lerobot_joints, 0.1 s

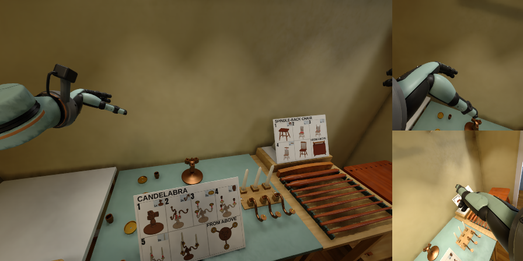R joints 46 118 15 133 -112 92 -68, 331 -256 709, 71 53 -46, 57 -82 -7, 0, tips 54 80 66, 19 68 88, 4 71 93. L joints -5 136 26 130 -143 47 -26, 463 225 618, 68 -58 -44, -69 -71 -13, 81, tips 13 10 103, 18 -89 104, 3 -89 105. Torso joints 357. Base. Head 1 28. Camera 94 6 754, 87 2 -49, 2 -100 0
{"right_j1.pos": 46.4, "right_j2.pos": 117.7, "right_j3.pos": 14.9, "right_j4.pos": 132.7, "right_j5.pos": -112.4, "right_j6.pos": 91.7, "right_j7.pos": -68.1, "right_grip.pos": 0, "right_thumb_x.pos": 53.8, "right_thumb_y.pos": 80.4, "right_thumb_z.pos": 66.5, "right_index_x.pos": 19.4, "right_index_y.pos": 67.5, "right_index_z.pos": 88.4, "right_middle_x.pos": 4.1, "right_middle_y.pos": 71.0, "right_middle_z.pos": 93.2, "left_j1.pos": -4.7, "left_j2.pos": 136.1, "left_j3.pos": 25.7, "left_j4.pos": 129.7, "left_j5.pos": -143.2, "left_j6.pos": 46.8, "left_j7.pos": -25.8, "left_grip.pos": 100, "left_thumb_x.pos": 12.7, "left_thumb_y.pos": 10.3, "left_thumb_z.pos": 103.3, "left_index_x.pos": 17.8, "left_index_y.pos": -89.0, "left_index_z.pos": 104.3, "left_middle_x.pos": 3.4, "left_middle_y.pos": -89.5, "left_middle_z.pos": 105.3, "t1.pos": 356.8, "forward.pos": 0.0, "left.pos": 0.0, "turn_left.pos": 0.0, "pan.pos": 1.4, "tilt.pos": 28.1}

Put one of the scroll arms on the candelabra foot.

{"right_j1.pos": 46.6, "right_j2.pos": 117.2, "right_j3.pos": 14.5, "right_j4.pos": 132.5, "right_j5.pos": -112.8, "right_j6.pos": 91.9, "right_j7.pos": -68.4, "right_grip.pos": 0, "right_thumb_x.pos": 54.4, "right_thumb_y.pos": 81.0, "right_thumb_z.pos": 66.3, "right_index_x.pos": 19.4, "right_index_y.pos": 68.1, "right_index_z.pos": 88.2, "right_middle_x.pos": 3.9, "right_middle_y.pos": 71.6, "right_middle_z.pos": 93.9, "left_j1.pos": -5.3, "left_j2.pos": 136.7, "left_j3.pos": 26.1, "left_j4.pos": 129.3, "left_j5.pos": -143.1, "left_j6.pos": 46.6, "left_j7.pos": -25.5, "left_grip.pos": 100, "left_thumb_x.pos": 12.7, "left_thumb_y.pos": 10.2, "left_thumb_z.pos": 103.3, "left_index_x.pos": 17.8, "left_index_y.pos": -89.0, "left_index_z.pos": 104.3, "left_middle_x.pos": 3.4, "left_middle_y.pos": -89.4, "left_middle_z.pos": 105.3, "t1.pos": 356.8, "forward.pos": 12.6, "left.pos": -14.7, "turn_left.pos": 4.8, "pan.pos": 1.4, "tilt.pos": 28.1}
